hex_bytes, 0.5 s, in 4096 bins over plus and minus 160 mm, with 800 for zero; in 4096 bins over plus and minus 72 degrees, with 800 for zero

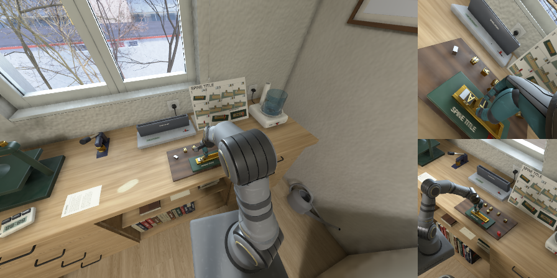R -20 600 460, 8 98 -19, -35 21 91, 10, tips 13 23 104, 13 53 105, 5 38 53. Camera 683, 0 72 69, 100 0 0

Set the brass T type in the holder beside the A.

80583F8A7800800800FFF800800800800800800800800800
